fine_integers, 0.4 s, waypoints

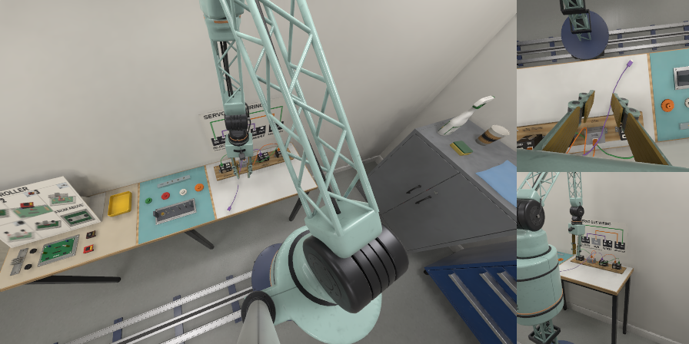R 540 120 172, -12 3 -99, 23 97 0, 44. Base. Head -17 58. Camera 46 189 968, 51 -16 -85, -30 -95 0
53984,12046,17151,-3544,-29959,-187,4403,0,0,0,-3036,10094

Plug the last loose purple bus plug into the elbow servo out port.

49564,18272,13824,-5911,-25408,-2368,4402,5,1,1,-3044,10098
